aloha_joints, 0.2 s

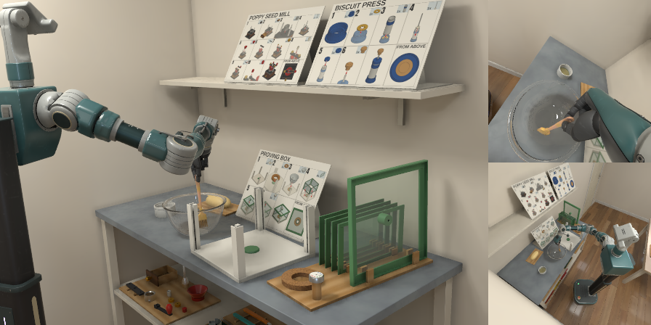R joints 26 61 -23 92 83 -74 -35, 507 -336 225, -12 -6 -99, 68 72 -12, 0, tips 16 38 124, 16 53 125, 7 45 63, -10 43 56, -22 41 51. Torso joints 907. Base. Camera -1130 -1194 710, 90 37 -23, 36 -93 -5
[0.460, 1.066, -0.396, 1.611, 1.445, -1.283, -0.605, 0.00, 0.016, 0.038, 0.124, 0.016, 0.053, 0.125, 0.007, 0.045, 0.063, -0.010, 0.043, 0.056, -0.022, 0.041, 0.051, 0.907, 0.000, 0.000, 0.000]

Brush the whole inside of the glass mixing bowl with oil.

[0.238, 1.127, -0.241, 1.609, 1.645, -1.119, -0.803, 0.00, 0.017, 0.049, 0.120, 0.018, 0.044, 0.121, 0.007, 0.044, 0.063, -0.010, 0.043, 0.056, -0.021, 0.041, 0.052, 0.906, 0.000, 0.000, 0.000]
